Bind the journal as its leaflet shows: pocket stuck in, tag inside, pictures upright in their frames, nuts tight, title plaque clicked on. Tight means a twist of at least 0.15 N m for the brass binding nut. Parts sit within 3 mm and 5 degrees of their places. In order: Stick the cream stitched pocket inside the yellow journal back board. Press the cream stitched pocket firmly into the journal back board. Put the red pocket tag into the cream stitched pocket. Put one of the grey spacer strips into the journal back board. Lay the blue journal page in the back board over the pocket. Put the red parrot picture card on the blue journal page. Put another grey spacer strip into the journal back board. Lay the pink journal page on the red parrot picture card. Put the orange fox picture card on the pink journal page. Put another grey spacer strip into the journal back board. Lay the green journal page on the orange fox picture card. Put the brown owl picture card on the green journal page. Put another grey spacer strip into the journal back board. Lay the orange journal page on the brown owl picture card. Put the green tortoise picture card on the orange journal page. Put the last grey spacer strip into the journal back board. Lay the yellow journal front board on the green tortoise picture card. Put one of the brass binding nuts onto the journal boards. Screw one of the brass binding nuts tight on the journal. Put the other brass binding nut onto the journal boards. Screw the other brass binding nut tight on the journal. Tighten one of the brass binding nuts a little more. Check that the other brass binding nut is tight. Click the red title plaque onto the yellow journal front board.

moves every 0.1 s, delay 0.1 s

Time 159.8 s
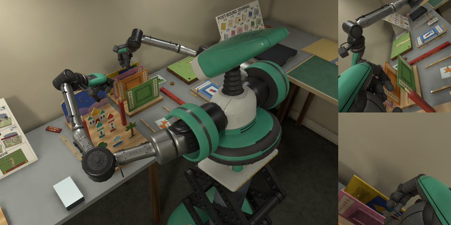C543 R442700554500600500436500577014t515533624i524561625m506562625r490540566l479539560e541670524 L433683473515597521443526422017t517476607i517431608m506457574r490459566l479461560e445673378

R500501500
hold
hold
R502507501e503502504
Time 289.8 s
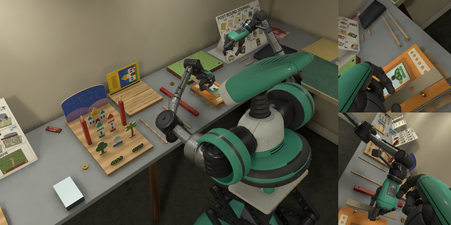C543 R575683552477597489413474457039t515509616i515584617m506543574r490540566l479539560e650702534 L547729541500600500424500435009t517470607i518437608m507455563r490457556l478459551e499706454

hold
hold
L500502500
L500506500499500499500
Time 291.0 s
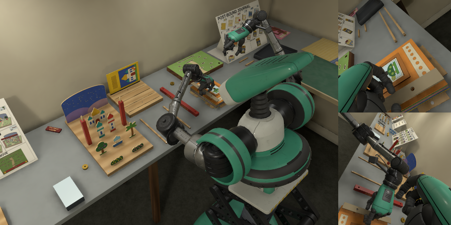C543 R575683552477597489413474457039t515509616i515584617m506543574r490540566l479539560e650702534 L548737541503600498424500435009t517470607i518437608m507455563r490457556l478459551e500710453

L500499499500500499500
hold
hold
L500500500500499500500
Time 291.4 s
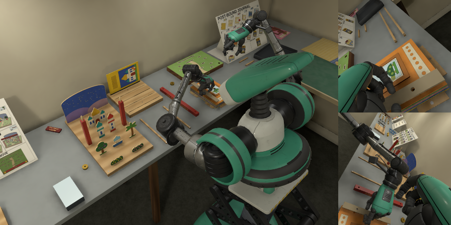C543 R575683552477597489413474457039t515509616i515584617m506543574r490540566l479539560e650702534 L548737541503600498424501435009t517470607i519437608m507455563r490457556l478459551e499711453

L500500500500498500500
L500500500500498500500
L500499500500498500500
hold
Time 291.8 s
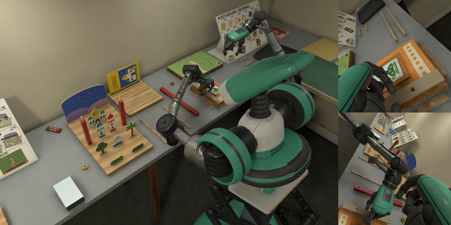C543 R575683552477597489413474457039t515509616i515584617m506543574r490540566l479539560e650702534 L548737541504600498426501433009t517470607i519437608m507455563r490457556l478459551e499711452

L500500500500499500500
hold
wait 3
L500501499
L500502499
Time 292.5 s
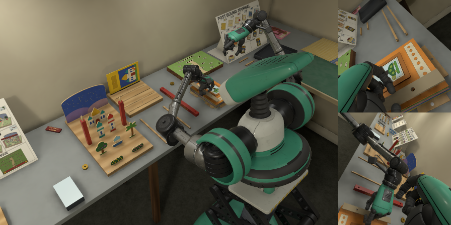C543 R575683552477597489413474457039t515509616i515584617m506543574r490540566l479539560e650702534 L548737541504600498427501432009t517470607i519437608m507455563r490457556l478459551e499711452

L500504499499499500500
L500506500
L501508500
L501508500
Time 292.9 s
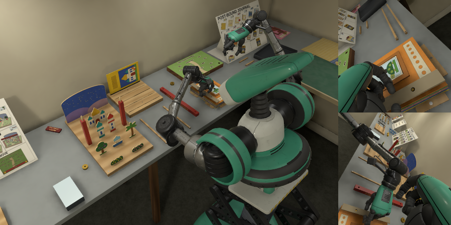C543 R575683552477597489413474457039t515509616i515584617m506543574r490540566l479539560e650702534 L548739541504600497427500431008t517470607i519437608m507455563r490457556l478459551e499712452

L500506499
L500503499t501495498
hold
hold
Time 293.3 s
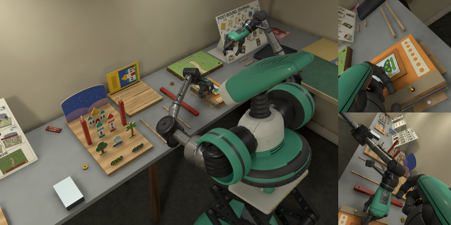C543 R575683552477597489413474457039t515509616i515584617m506543574r490540566l479539560e650702534 L548742541504600497427500431009t517470607i519437608m507455563r490457556l478459551e499713452

Lt500497499i500504498
L500499500t500500499i500500501
Lt500501500i500499500
L500497500t500502500i500498500
